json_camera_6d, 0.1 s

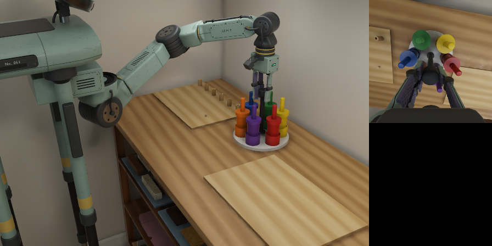R 271 -97 1441, 4 89 46, 57 36 -74, 31. Base. Camera 747, -3 -89 -45
{"arm": {"position": [0.271, -0.097, 1.441], "rotation": [0.823, -0.286, 0.491, 0.567, 0.357, -0.742], "gripper": 0.031}, "base": [0.000, 0.000, 0.000]}

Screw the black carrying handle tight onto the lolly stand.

{"arm": {"position": [0.270, -0.095, 1.443], "rotation": [0.823, -0.285, 0.491, 0.566, 0.359, -0.742], "gripper": 0.015}, "base": [0.000, 0.000, 0.000]}
